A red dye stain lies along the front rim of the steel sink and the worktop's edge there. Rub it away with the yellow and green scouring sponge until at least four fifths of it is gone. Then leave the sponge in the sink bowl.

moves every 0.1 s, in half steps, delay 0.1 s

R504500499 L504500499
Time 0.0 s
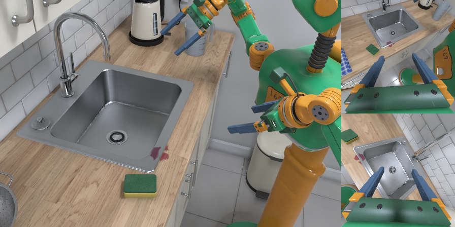C540 R505633496429569485448463577080e571623538 L550632405458568560572485568080e604629351

R502504491502496502500
R498512480508490500500
R494522464515482501500 L502500500
R491530449521476502500
R491538437525468501500
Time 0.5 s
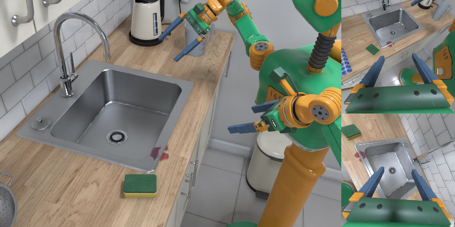C540 R504637491430569484441456568080e568623537 L550632405458568560572485568080e604629351

R489544427529462500500
R489546429531460500500e382568443
R489546431531460500500e400562435 Le500500502
R492540432531460502500e430534439
R494538434533458503500e450514449
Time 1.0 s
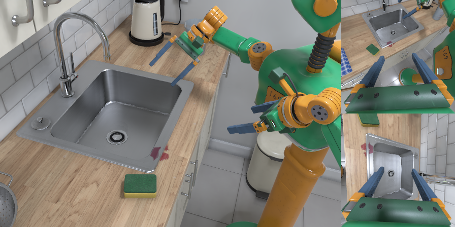C540 R500649472436574481424441528080e543634526 L550632405458568560572485568080e604629351

R495538438533458501500e462506455
R494536442531458502500e468504456
R490538443531458502500e473502459
R490538443533458501500e474498452
R492538442531458502500e476506452
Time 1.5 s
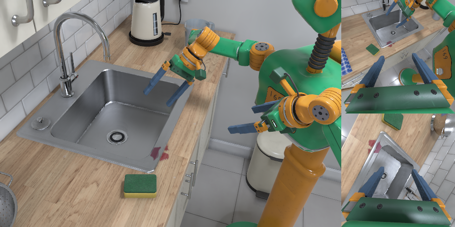C540 R497660454442579482424439477080e532637511 L550632405458568560572485568080e604629351

R492538444531458502500
R492536444531458502500
R492538442531458502500
R490540443531458502500
R490538443531458502500
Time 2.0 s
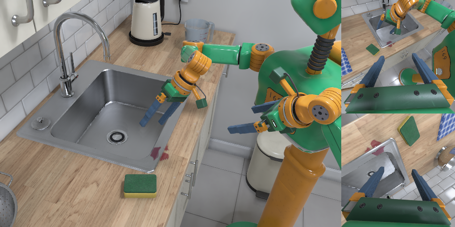C540 R494671438447584487443453432080e525638495 L550632404458568560572485568080e604629351

R489538441531458502500
R489540441529460502500
R489542439529458502500
R487544437529458500500
R487542437529462500500
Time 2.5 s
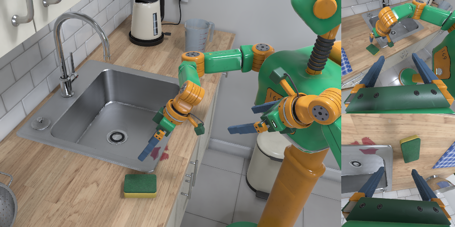C540 R490682420450586494477480405080e525639477 L550632404458568560572485568080e604629351

R488538441525466501500
R490534451519472502500
R493524467511480502500
R497512484504488501500
hold
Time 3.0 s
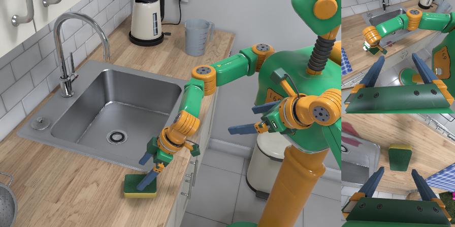C540 R487690406450587499502500400080e532639457 L550632404458568560572485568080e604629351

R499502504
hold
hold
hold
R501500504500500500500
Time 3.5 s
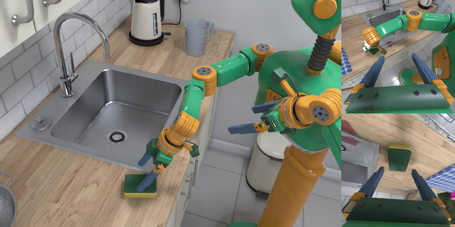C540 R486691406450587498503500400080e532640456 L550632404458568560572485568080e604629351

R503500505
hold
hold
hold
R503508503
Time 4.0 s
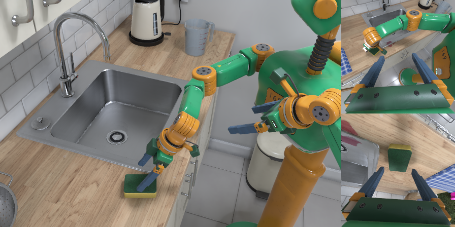C540 R486691406450587499503500400080e532640456 L550632404458568560572485568080e604629351

R503520503
R503534505
R506544507
R505536505
R503524505
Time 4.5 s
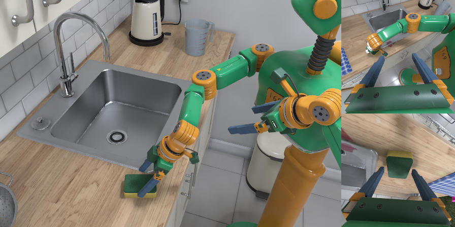C540 R487699407450587499503500400080e532643456 L550632404458568560572485568080e604629351

R503512503
hold
hold
R503498503500500500460
hold
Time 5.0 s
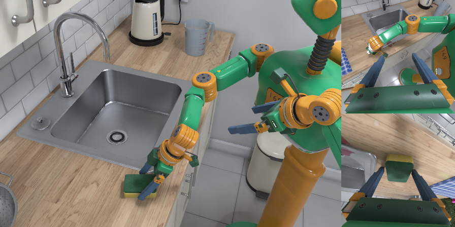C540 R487702407450587499503500400080e533645456 L550632404458568560572485568080e604629351

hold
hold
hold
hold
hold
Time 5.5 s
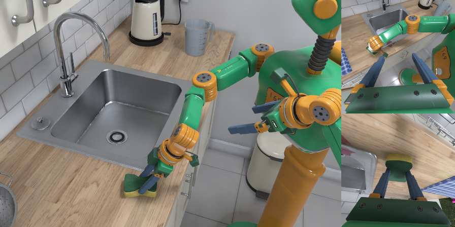C540 R487701407450587499503500400041e533645456 L550632404458568560572485568080e604629351

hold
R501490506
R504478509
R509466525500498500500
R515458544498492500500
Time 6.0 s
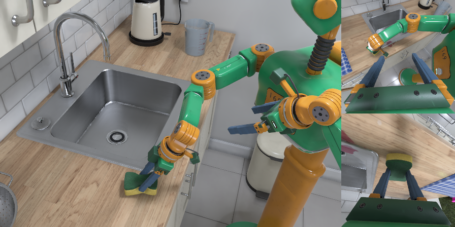C540 R488698408450587499503500400041e532644457 L550632404458568560572485568080e604629351

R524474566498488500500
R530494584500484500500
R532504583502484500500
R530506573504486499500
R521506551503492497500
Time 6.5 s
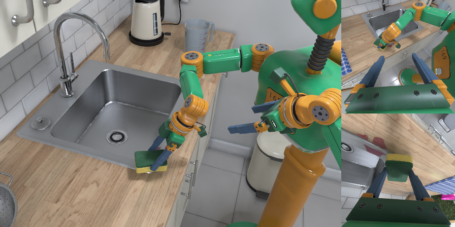C540 R495694427450586490517499401060e525642481 L550632405458568560572485568080e604629351

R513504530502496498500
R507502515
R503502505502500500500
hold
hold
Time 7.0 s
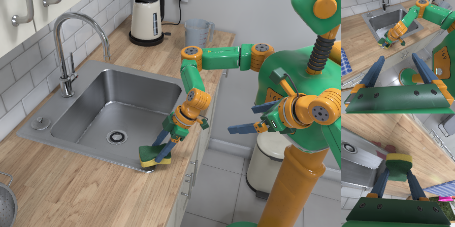C540 R498695432451587489520500402042e525642490 L550632404458568560572485568080e604629351

R503516503
R506534507
R506538509
R504532511
R511518530
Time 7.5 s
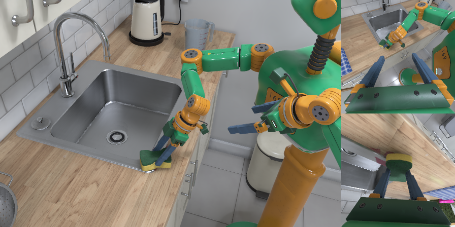C540 R498702433451587490520500402042e525645490 L550632404458568560572485568080e604629351

R517510552
R522506575
R525506591
R524506585
R520504565504500499500
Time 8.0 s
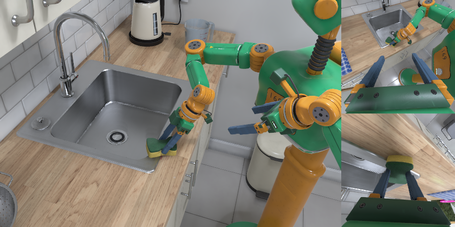C540 R504703450451586488521499402042e529645505 L550632404458568560572485568080e604629351

R503504514
R488506462503502497500
R479504429
R473504414
R476504417
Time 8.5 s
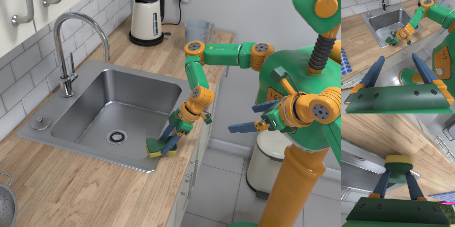C540 R502703445451587491520501402042e528645503 L550632405458568560572485568080e604629351

R482502436
R498502488
R515502540
R524504575
R527504590
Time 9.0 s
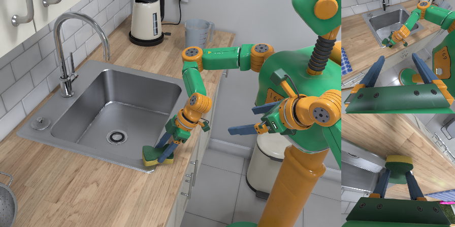C540 R501703440451587490521500402042e526646495 L550632404458568560572485568080e604629351

R526504584
R519500572
R504484556
R490468549502506500500
R476472562500524500500
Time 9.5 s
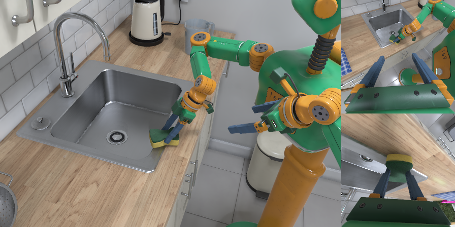C540 R505700459451587489520499402041e534643515 L550632405458568560572485568080e604629351

R468482582496540501500
R468494589495548503500
R470502588497554503500
R471504586497554503500
R473504583495554503500
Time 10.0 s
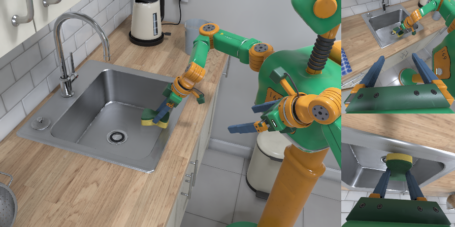C540 R496698481450586506480495402041e542639525 L550632405458568560572485568080e604629351

R473504583495556503500
R473504583497556503500
R475504583496554501500
R476504581495552503500
R476504581495554503500
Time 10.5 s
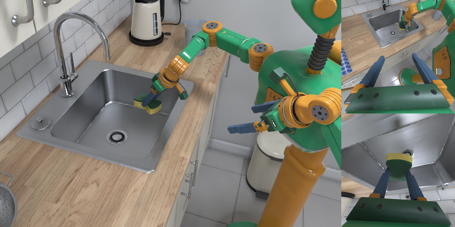C540 R488700504458587525434489425041e545638527 L550632405458568560572485568080e604629351

R474504581495554503500
R477504576497550503500
R480504572497546503500
R485502554498534502500
R491500533500522502500
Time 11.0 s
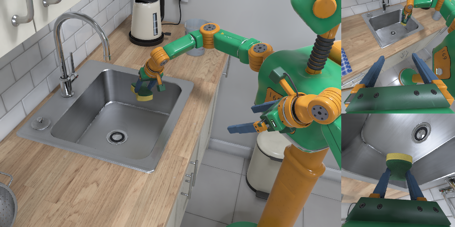C540 R480702525472589537408485464041e543639525 L550632405458568560572485568080e604629351

R497498515
R503498503500502502500
R504498499
R502498500500500502500
R502500500
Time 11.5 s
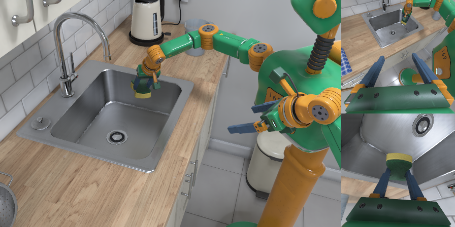C540 R479702528473588538406485470041e542639524 L550632405458568560572485568080e604629351

R502512500
R502526500
R504550499
R504572499
R504586499
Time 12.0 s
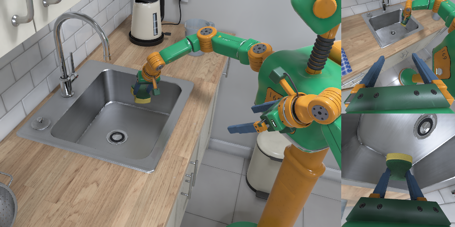C540 R479711528473588538406485470041e541641523 L550632405458568560572485568080e604629351

R504592499e481532469
R503590497
R503580497
R506564499
R504548499
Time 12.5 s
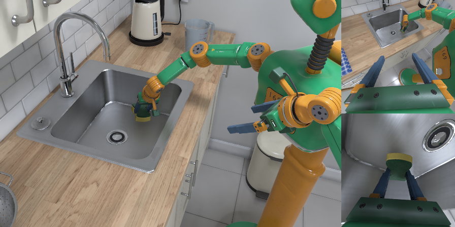C540 R479735528474589538406485471041e536651514 L550632405458568560572485568080e604629351

R504536499
R504524499
R503512497
hold
hold
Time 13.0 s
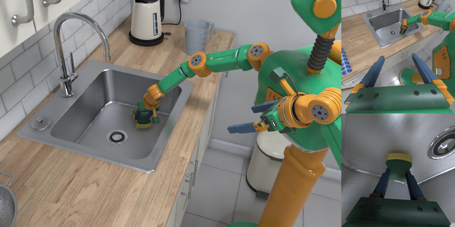C540 R479743528473589538406484470041e536658508 L550632405458568560572485568080e604629351

hold
hold
hold
R503496497
hold
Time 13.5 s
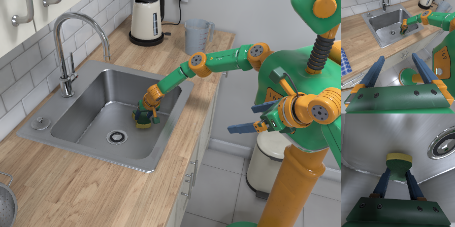C540 R479743528473589538406484470041e536658508 L550632405458568560572485568080e604629351

hold
R504498499
hold
R504498499500500500535
hold
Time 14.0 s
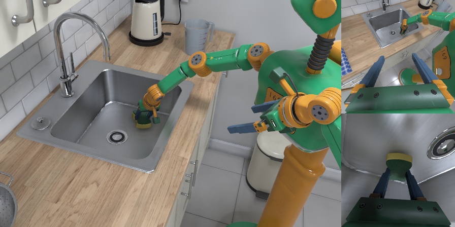C540 R479743528473589538406484470041e536658508 L550632405458568560572485568080e604629351

hold
hold
R502496500
R502488500
R502476500
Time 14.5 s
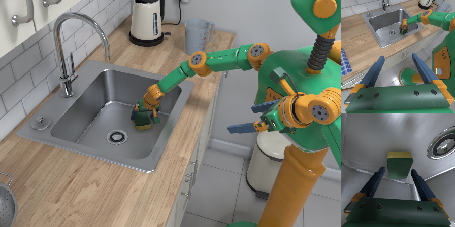C540 R479742528473589538406484470076e536658508 L550632405458568560572485568080e604629351

R502454500
R502434498500500502503
R502418498
R503410497
R511408496
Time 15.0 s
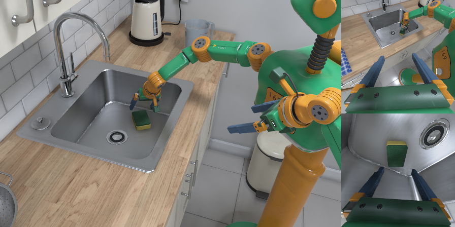C540 R479725528473588538406484470079e537648517 L550632405458568560572485568080e604629351

R519408492
R530412487
R538418486
R538424486
R534436487
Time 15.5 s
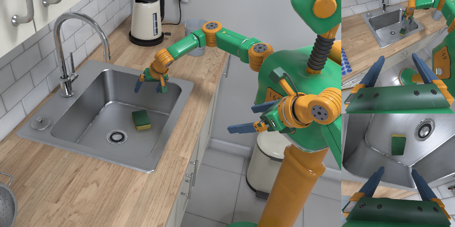C540 R486701525472588538406483470079e545638527 L550632405458568560572485568080e604629351

R524456489
R515474493
R508488498
R504496499
hold
